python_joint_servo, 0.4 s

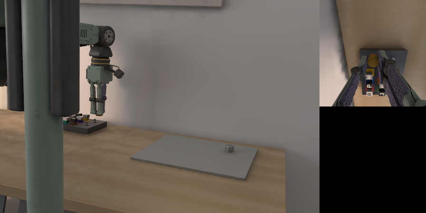R joints -50 98 95 67 81 88 75, 837 178 792, 0 0 -100, -100 4 0, 22. Torso joints 582. Base. Camera -241 -390 1027, 94 30 -18, 32 -95 6
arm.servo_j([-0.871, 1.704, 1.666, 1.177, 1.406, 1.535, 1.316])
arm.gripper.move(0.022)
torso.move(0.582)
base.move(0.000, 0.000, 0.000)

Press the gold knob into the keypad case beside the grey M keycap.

arm.servo_j([-0.882, 1.692, 1.676, 1.158, 1.417, 1.525, 1.343])
arm.gripper.move(0.000)
